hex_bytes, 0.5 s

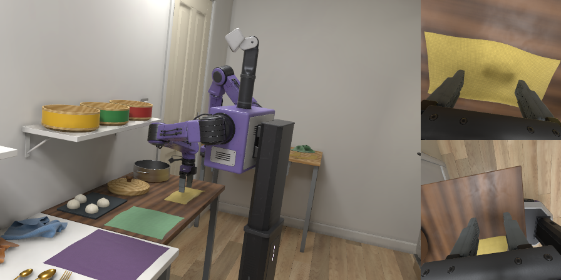R 49 550 2125, 3 100 9, 95 0 -30, 44. L -58 613 1928, 0 100 0, 32 0 95, 90. Base. Camera 1457, 2 18 98, 99 -11 0

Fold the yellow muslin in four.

80080080080080080087F7FE8119167F981681B0AF800800800
